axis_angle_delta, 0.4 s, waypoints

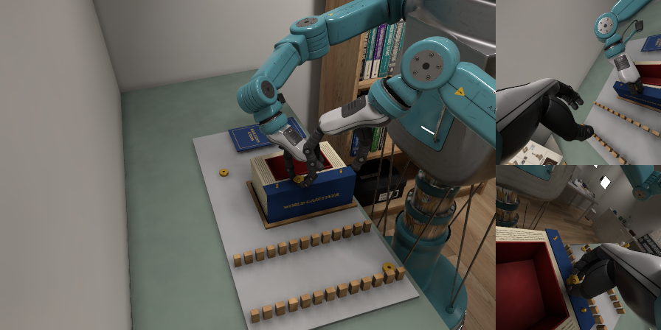R 479 53 129, -1 0 -100, -56 83 0, 19, tips 15 29 125, 24 63 126, 6 64 126. L 482 229 311, 0 0 -100, -90 43 0, 46, tips 15 -16 124, 24 -77 125, 7 -77 125. Base. Camera 756 698 748, -18 -75 -64, -96 28 -5

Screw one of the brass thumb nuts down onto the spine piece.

right position: 0.1 0.0 0.0; rotation: -0.01 -0.06 -1.00 7.3; gripper: 0.3; thumb: 0.2 1.9 -0.8; index: -0.1 -0.6 -0.3; middle: 0.0 -0.6 -0.5
left position: 0.0 0.0 0.0; rotation: 0.06 -0.03 -1.00 0.4; gripper: 4.6; thumb: 0.0 0.0 0.0; index: 0.0 0.0 0.0; middle: 0.0 -0.1 0.0
base: 0.0 0.0 0.0
